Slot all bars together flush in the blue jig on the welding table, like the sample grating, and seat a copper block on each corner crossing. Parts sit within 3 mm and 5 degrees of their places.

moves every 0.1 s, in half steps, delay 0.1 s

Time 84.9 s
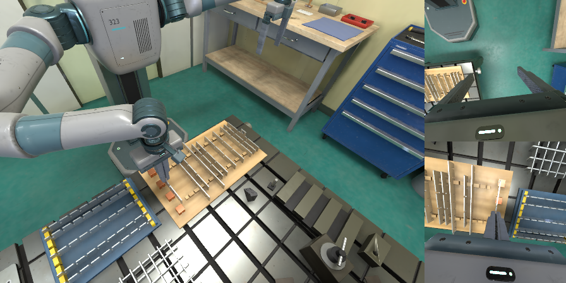C550 R465642326500600500425500434003e380577315 L566594465500600500573500568128e555552545

R375498407
R375498407
R375498407
R374498405
R376498404e401490518
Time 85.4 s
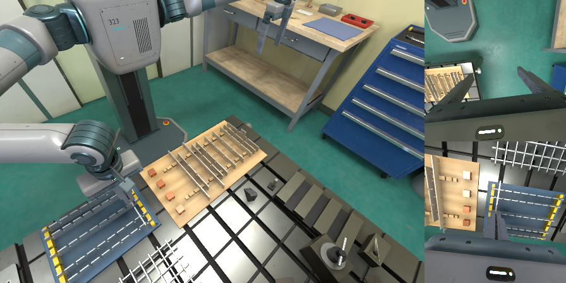C550 R439642306500600500425500434003e352576316 L566594465500600500573500568128e555552545

R376498404
R376496404
R378496408
R381498411
R389502418
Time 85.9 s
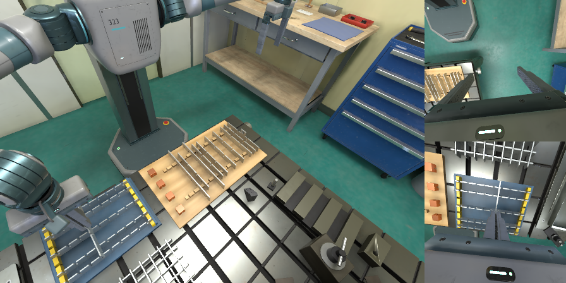C550 R415642287500600500425500434003e335575321 L566594465500600500573500568128e555552545

R411510435
R436516454
R464518474
R482514488
R492508497
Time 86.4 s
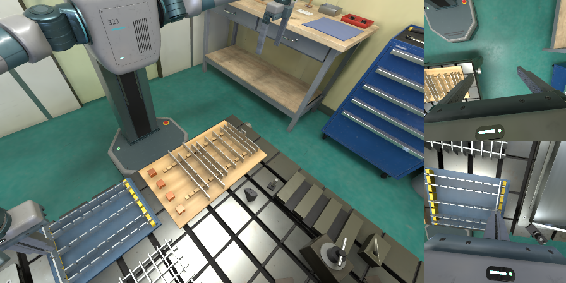C550 R401645276500600500425500434003e329576323 L566594465500600500573500568128e555552545

hold
R498500501
hold
hold
hold
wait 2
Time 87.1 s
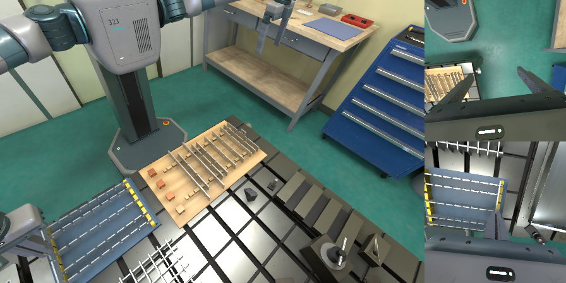C550 R400646276500600500425500434003e329576323 L566594465500600500573500568128e555552545

R501496502
hold
R502496504
hold
R501496502
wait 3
R498504501
R498510501
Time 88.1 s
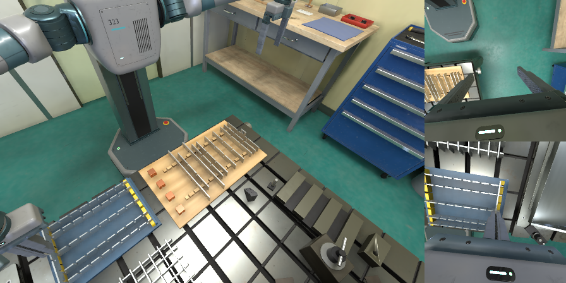C550 R401646276500600500425500434003e330576323 L566594465500600500573500568128e555552545

R498520501
R498524501
R499524503
R499520503
R499518503
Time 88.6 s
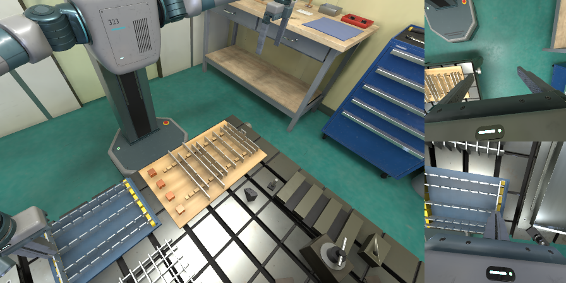C550 R401650276500600500425500434003e330577323 L566594465500600500573500568128e555552545

R498518501
R498518501
R498518501499500498510
R498512501
hold
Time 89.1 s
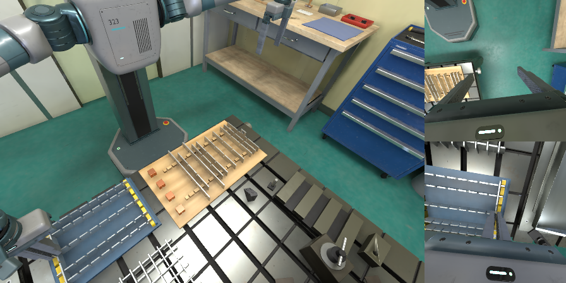C550 R401654276501600500425500434013e330579323 L566594465500600500573500568128e555552545

R499502503500500500500
hold
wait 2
R500486500
R500474500
R501458502e505482496
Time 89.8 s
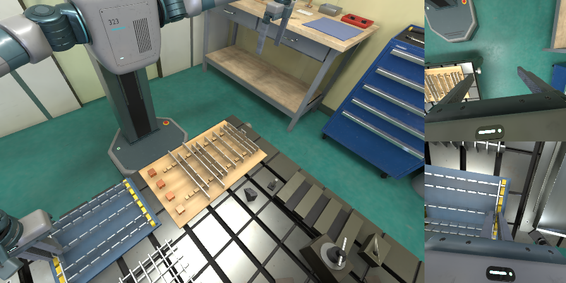C550 R401654276500600500425500434013e330579323 L566594465500600500573500568128e555552545

R505448506
R522448519
R544456535
R574472557
R596484573
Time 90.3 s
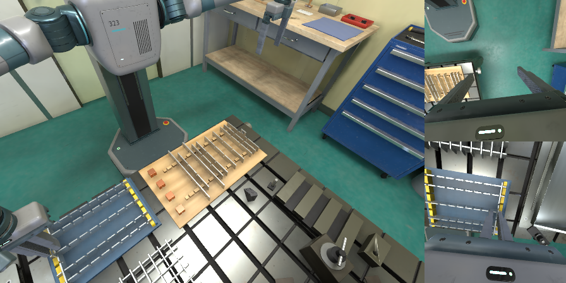C550 R405645278501600500425500434013e332576322 L566594465500600500573500568128e555553545

R615492584
R622496590
R623498594
R624498596
R624498596e603500480
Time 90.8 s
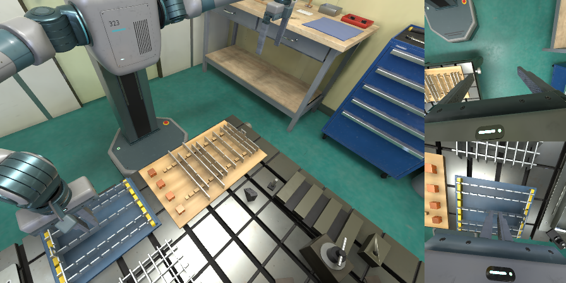C550 R427644295500600500425500434013e346577318 L566594465500600500573500568128e555553545

R624498596e611500483
R626498595
R626498595
R626498595
R624498596
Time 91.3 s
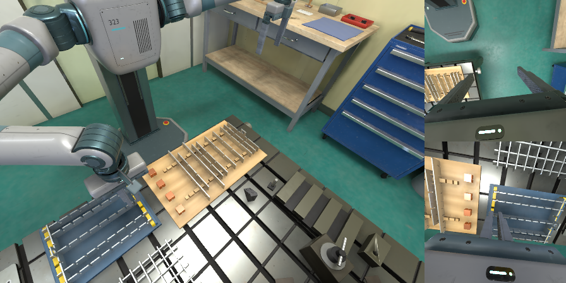C550 R449644311500600500425500434013e364577315 L566594465500600500573500568128e555552545

R623498594
R623498594
R623498594
R621500593
R609504582
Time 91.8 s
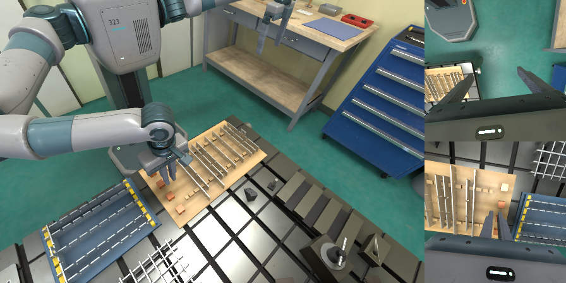C550 R476644331500600500425500434013e395579318 L566594465500600500573500568128e555552545

R591512571e604504532
R563524548
R537534529
R515540513
R505542506
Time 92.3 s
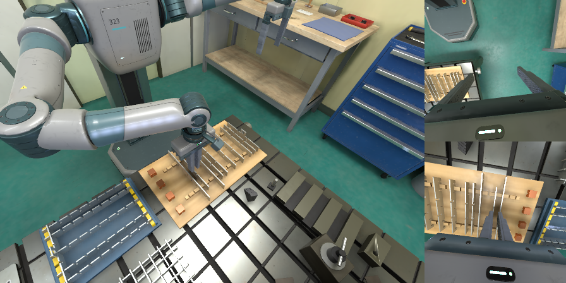C550 R491647341500600500425500434013e408580322 L566594465500600500573500568128e555552545

R501532502
R498522501
R498512501
hold
hold
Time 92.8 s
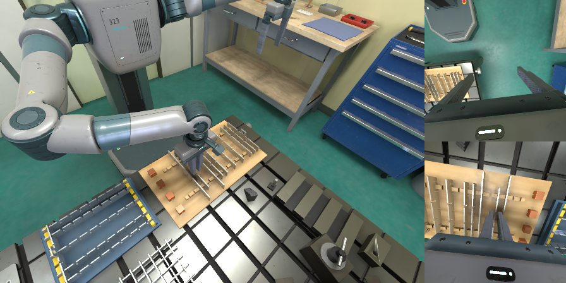C550 R492654342500600500425500434013e408584323 L566594465500600500573500568128e555552545

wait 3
R496498500
hold
R495498498
hold
hold
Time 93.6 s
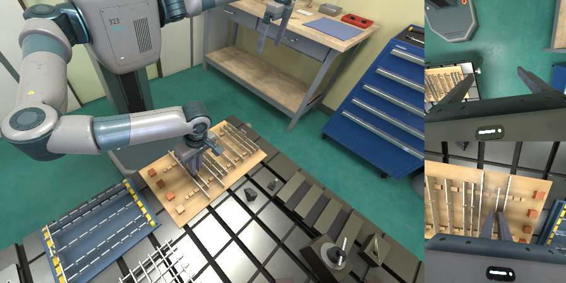C550 R491654342500600500425500434013e408584323 L566594465500600500573500568128e555552545

hold
R498504501
R501510502
R501520502
R498524501
R498524501
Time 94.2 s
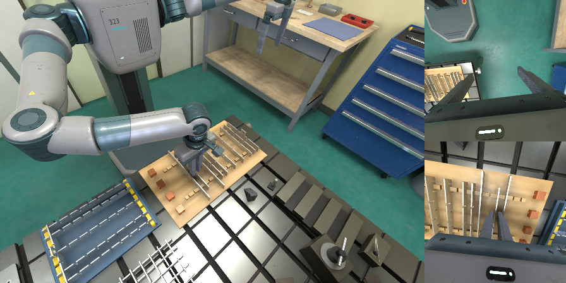C550 R492656342500600500425500434013e408585323 L566594465500600500573500568128e555552545

R497520499
R497514499
hold
hold
R498498501500500500487
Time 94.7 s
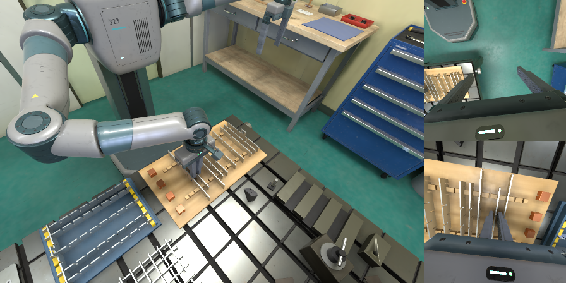C550 R492659342500600500425500434013e408587323 L566594465500600500573500568128e555552545

hold
hold
hold
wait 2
R496488502
R496474502
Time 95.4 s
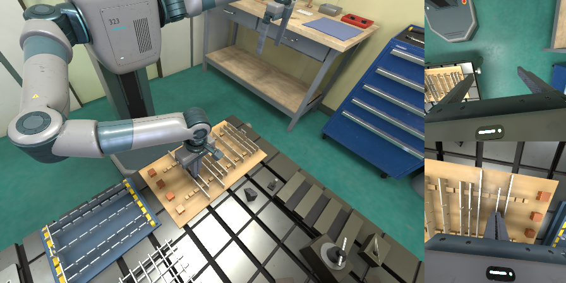C550 R492660342500600500425500434002e408587323 L566594465500600500573500568128e555552545

R497452499
R495432498
R487416491
R474410481
R447426460
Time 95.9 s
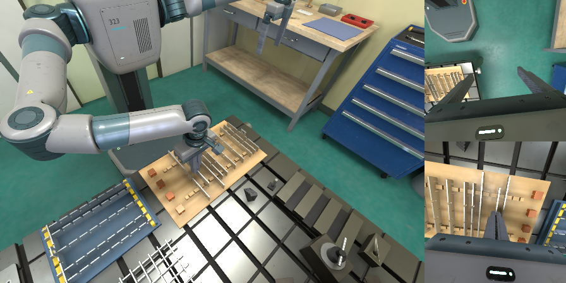C550 R491649341500600500425500434002e407580322 L566594465500600500573500568128e555552545

R421448441
R398472423
R386486413
R380494409
R378496408
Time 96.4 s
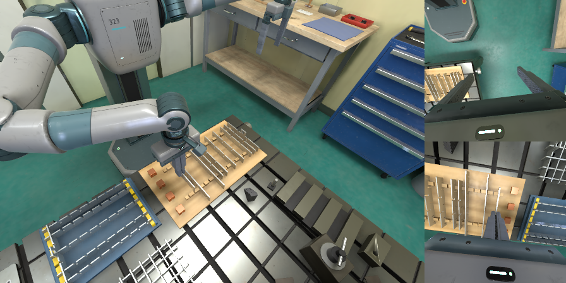C550 R475641329501600500425500434002e387577316 L566594465500600500573500568128e555552545

R377498406
R377498406e383490493
R377498406
R377498406
R375496407
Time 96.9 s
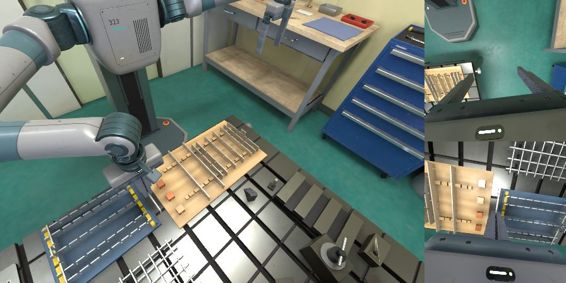C550 R454641312501600500425501434002e368576315 L566594465500600500573500568128e555553545

R375498407
R375498407
R377498406
R377498406
R380498409
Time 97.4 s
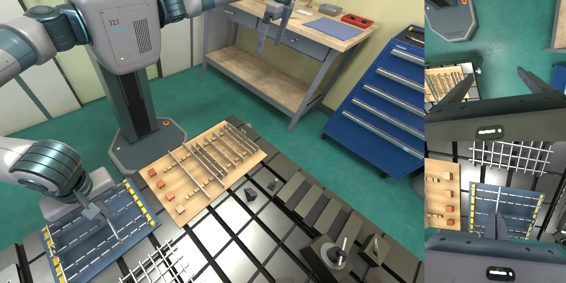C550 R428641292501600500425501434002e344576318 L566594465500600500573500568128e555553545

R391504419e443492515
R411512433 Le501496497
R438522455e474504510
R464532474e487512506
R482540488e500516500
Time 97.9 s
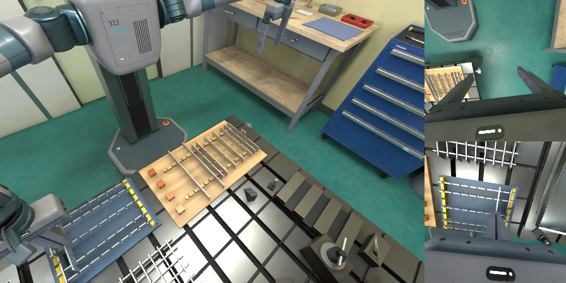C550 R410643278501600500425501434002e335575321 L566594465500600500573500568128e555552545

R492542497
R497532499
R498520501
hold
hold
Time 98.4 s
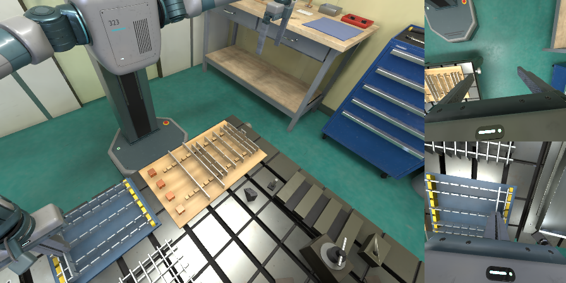C550 R408650277500600500425500434002e335577321 L566594465500600500573500568128e555553545

hold
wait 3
R502498504
hold
hold
hold
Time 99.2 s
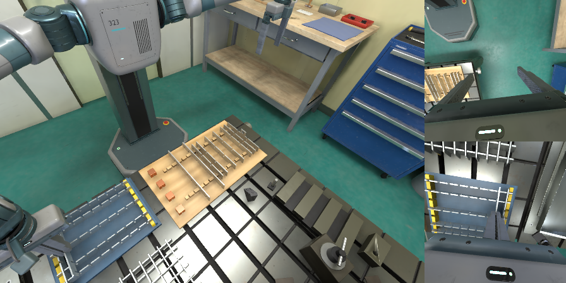C550 R409651277500600500425500434002e335577321 L566594465500600500573500568128e555553545

hold
R499504503
R499510503
R499518503
R498524501
R500522500
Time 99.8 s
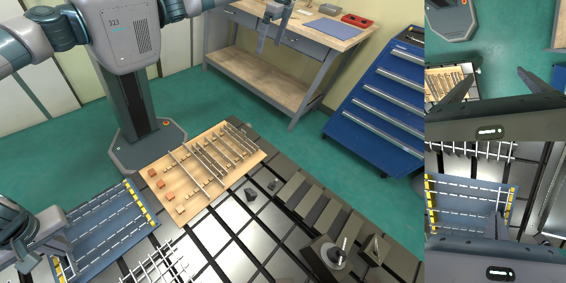C550 R409653277500600500425500434002e335578321 L566594465500600500573500568128e555553545

R500520500
R501518502
R499520503
R499520503
R499518503500500500510
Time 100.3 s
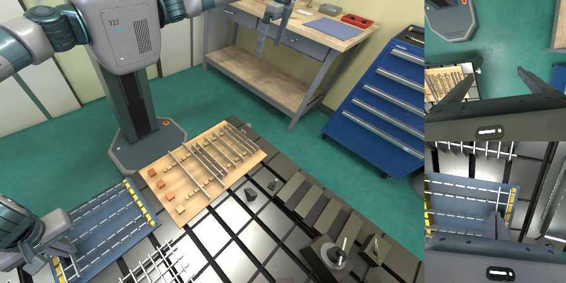C550 R409658277500600500425500434002e336580321 L566594465500600500573500568128e555553545

hold
R498506501
R498502501
hold
hold
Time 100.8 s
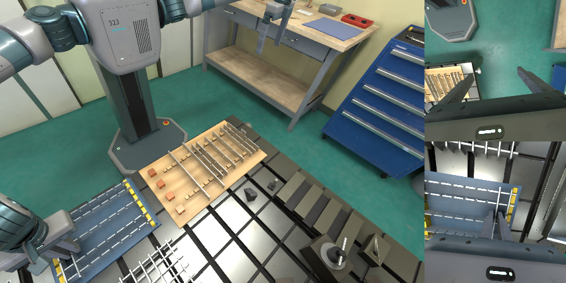C550 R409660277500600500425500434012e336581321 L566594465500600500573500568128e555553545

hold
R498488501
R498474501
R498452501
R501436502
R504430505
R511434510
